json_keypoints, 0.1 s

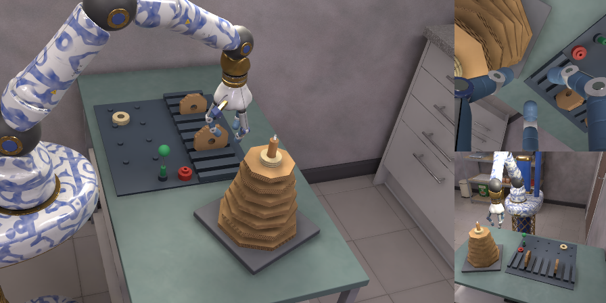R 565 9 267, 6 -2 -100, -19 98 -3, 45, tips 0 -30 147, 26 15 147, -27 16 147. Base. Camera 43 -947 1091, 37 68 -63, 91 -39 11
{"arm": {"points": [558.0, 11.4, 386.5, 571.0, -22.3, 267.6, 558.5, 41.1, 265.8], "thumb": [0.0, -29.8, 147.0], "index": [26.3, 15.2, 147.0], "middle": [-26.6, 15.6, 146.8]}, "base": [0.0, 0.0, 0.000]}

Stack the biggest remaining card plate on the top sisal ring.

{"arm": {"points": [566.4, 58.9, 369.5, 575.8, 26.9, 250.1, 567.6, 88.8, 249.2], "thumb": [0.0, -29.0, 147.1], "index": [24.9, 14.6, 146.0], "middle": [-26.6, 15.3, 146.3]}, "base": [0.0, -0.1, 0.000]}
